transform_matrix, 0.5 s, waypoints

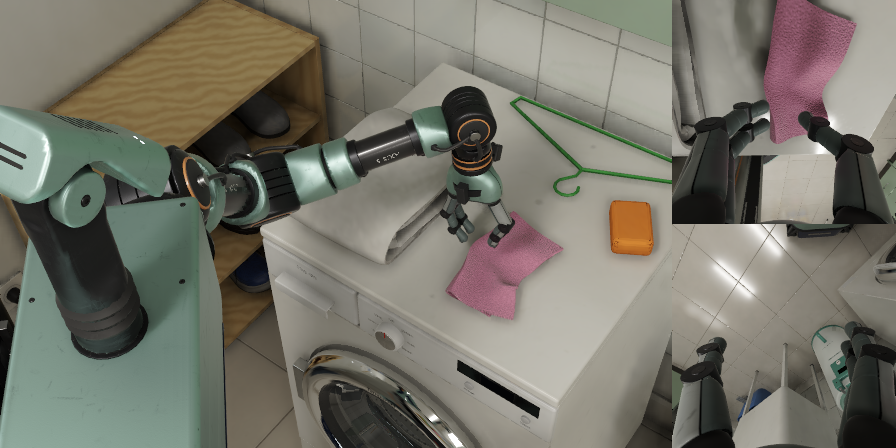R 544 -237 53, 0 0 -100, 0 100 0, 126, tips 0 -75 146, 12 74 147, -12 74 147. L 507 461 85, 9 -8 -99, 75 -65 12, 31, tips 0 25 145, 12 -24 147, -12 -23 147. Camera 249 -523 1219, 2 68 -74, 99 -11 -7
right matrix: -1.000 -0.001 -0.003 0.544 -0.001 1.000 -0.002 -0.237 0.003 -0.002 -1.000 0.053; gripper: 0.126; thumb: 0.000 -0.075 0.146; index: 0.012 0.074 0.147; middle: -0.012 0.074 0.147
left matrix: 0.658 0.747 0.092 0.507 0.753 -0.653 -0.083 0.461 -0.002 0.124 -0.992 0.085; gripper: 0.031; thumb: 0.000 0.025 0.145; index: 0.012 -0.024 0.147; middle: -0.012 -0.023 0.147

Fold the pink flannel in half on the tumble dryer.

right matrix: -1.000 -0.001 -0.001 0.544 -0.001 1.000 -0.001 -0.237 0.001 -0.001 -1.000 0.053
left matrix: 0.616 0.782 0.096 0.467 0.788 -0.611 -0.077 0.435 -0.002 0.123 -0.992 0.033
